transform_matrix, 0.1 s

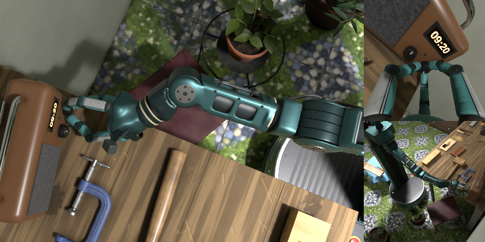R 817 176 57, 95 23 -22, 29 -91 30, 20, tips 0 -17 151, 17 10 151, -16 9 152. Camera 571 227 822, 4 -15 -99, -92 -38 2
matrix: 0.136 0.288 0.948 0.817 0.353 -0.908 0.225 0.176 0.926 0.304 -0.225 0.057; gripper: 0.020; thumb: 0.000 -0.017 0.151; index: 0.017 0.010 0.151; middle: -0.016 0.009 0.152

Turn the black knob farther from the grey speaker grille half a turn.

matrix: 0.217 0.224 0.950 0.817 0.049 -0.975 0.218 0.175 0.975 -0.001 -0.222 0.057; gripper: 0.005; thumb: 0.000 -0.003 0.143; index: -0.004 -0.002 0.139; middle: 0.005 -0.003 0.139
